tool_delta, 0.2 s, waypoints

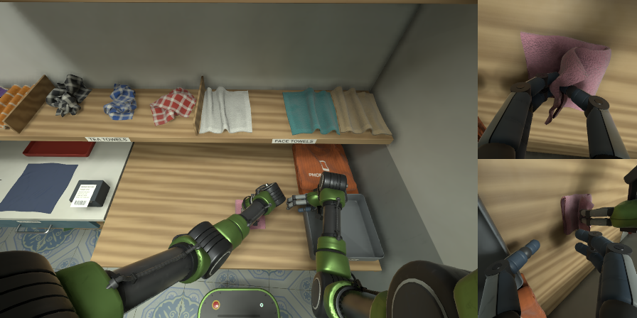R 238 875 369, -61 79 4, -79 -61 6, 55, tips 0 -36 145, 12 35 147, -12 35 147. L 61 955 377, 4 99 10, -100 4 1, 0, tips 0 8 145, 12 -5 147, -12 -5 147. Base. Head 0 54. Camera 1002, 0 82 58, 100 0 0

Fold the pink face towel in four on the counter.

R500500500500500500501t500500500i500500500m500500500 L502487503502497500500t500467478i500527483m500528482 B500500500 E500500
